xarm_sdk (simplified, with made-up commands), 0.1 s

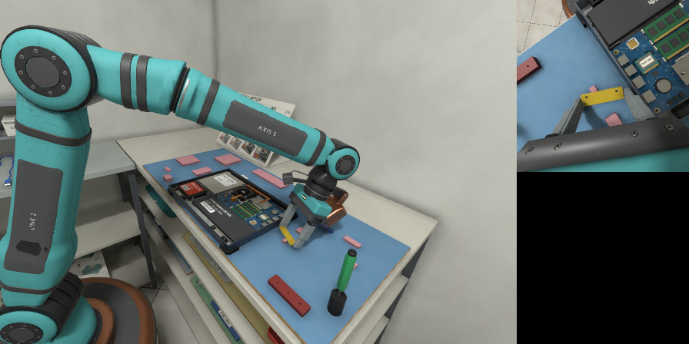R 657 -223 26, -41 8 -91, 17 98 0, 71. Camera 328 -593 431, 46 78 -43, 87 -49 5
arm.set_servo_cartesian([657.5, -222.8, 26.1, 179.8, -24.6, 170.1])
arm.set_gripper_position(552)

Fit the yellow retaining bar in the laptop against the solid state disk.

arm.set_servo_cartesian([657.4, -223.0, 30.3, 179.9, -24.5, 170.1])
arm.set_gripper_position(525)
